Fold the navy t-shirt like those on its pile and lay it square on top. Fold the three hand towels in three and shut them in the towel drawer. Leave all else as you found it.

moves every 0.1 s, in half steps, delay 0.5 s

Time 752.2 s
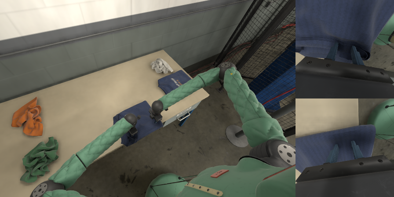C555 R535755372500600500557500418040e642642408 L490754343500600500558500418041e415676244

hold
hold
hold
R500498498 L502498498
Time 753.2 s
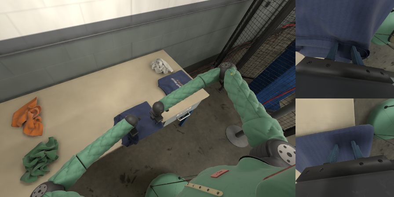C555 R537755369500600500557500418040e643643408 L491754341500600500558500418041e415676243

R502464498500498500504 L506462494508500506504
R502462500 L506470494512500510500
R504464500500500502504e502482500 L506478490516500511504
R510464502502500502500 L509486484523500515500
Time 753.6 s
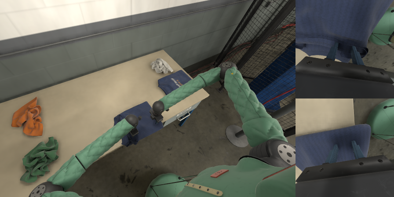C555 R536752370500600500557500418043e643641408 L491750341499600502558502418042e414675243

R518464503504500502504 L513488480529500519504
R526464505504500502500 L519488473531502521500
R530464509504500502504 L523488469531502521504e502514488
R534464511504500504500 L525490469531500521500e504518492
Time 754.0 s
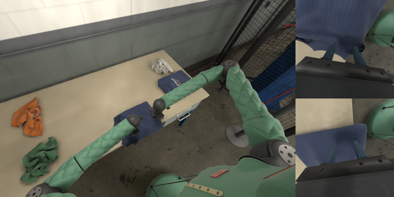C555 R537746370500600500558500419052e645638408 L492743340495600507558509419052e413672241

R538466511504500504504 L523494467531500521504e508524492
R540466509504500502500 L523494467531500521500
R538468509504500502500 L523496467531502521503
R534470507 L519496471531502521500
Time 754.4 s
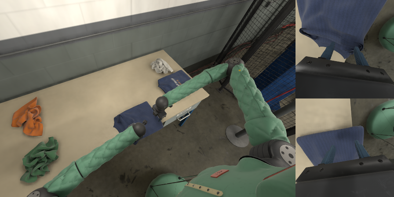C555 R540738371498600502558503419060e651633408 L494740336482594527554533423060e412673237

R532472505504500502504 L517500473531500521500
R530472503504500502500 L515504477529500521500
R530474501504500502500e530486493 L515510477529500521504e516532503
R530474499504500502500 L515516477529500519500
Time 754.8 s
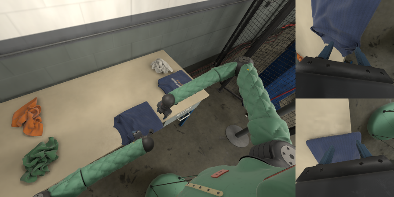C555 R548731373496600505558507419068e661629406 L499739329468582548547557433068e413678234

R530474499504500502504 L513520480529500519500
R530476499 L513526480527500519500
R532476499504500502500 L511532480529500521503
R530478495504500502500 L511534482527500519500
